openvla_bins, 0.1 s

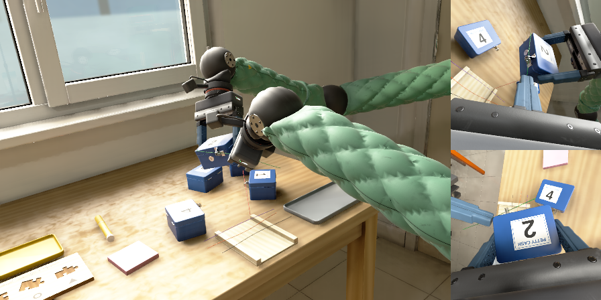R -14 -4 852, 2 97 -25, -80 17 58, 90. L 23 8 780, -28 31 91, 36 -84 40, 0. Camera 448, -9 -94 -33

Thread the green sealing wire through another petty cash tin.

128 128 128 128 128 128 184 126 128 130 130 125 132 0
